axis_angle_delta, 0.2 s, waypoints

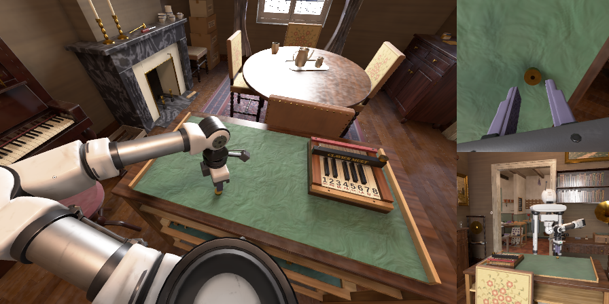R 556 29 82, 0 0 -100, -95 -30 0, 34. Base. Head -1 47. Camera 249 -1 573, 68 -1 -74, -2 -100 0

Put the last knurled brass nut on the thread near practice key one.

position: 0.0 0.1 -2.1; rotation: -0.61 0.73 -0.30 0.1
base: 0.0 0.0 0.0
head: 0.1 -0.1
